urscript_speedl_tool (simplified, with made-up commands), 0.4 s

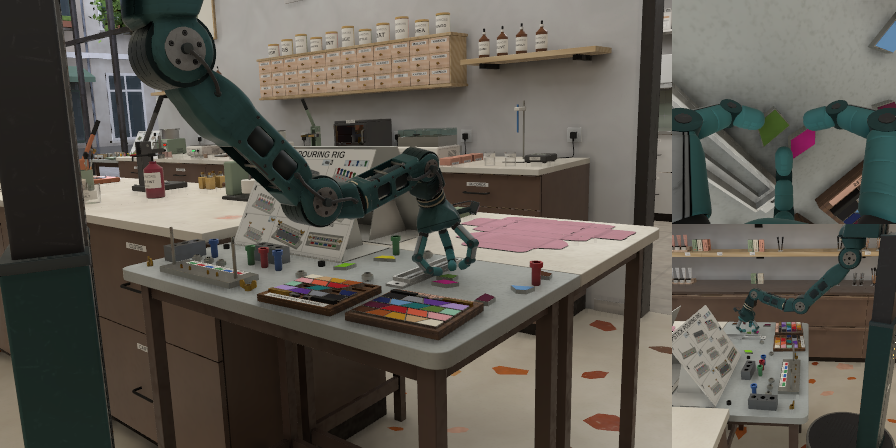R 230 342 1249, 22 95 -22, -25 -16 -95, 42, tips 0 -29 137, 25 15 136, -26 15 136. Base. Camera 362, -1 18 98, 100 5 0

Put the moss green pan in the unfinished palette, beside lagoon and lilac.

speedl(in_tool([-0.001, -0.003, 0.006, 0.00, 0.00, 0.00]), a=5)
rq_move(183)
set_thumb([0.000, 0.000, 0.000])
set_index([0.000, 0.000, 0.000])
set_middle([0.000, 0.000, 0.000])
set_base([0.000, 0.000, 0.000])
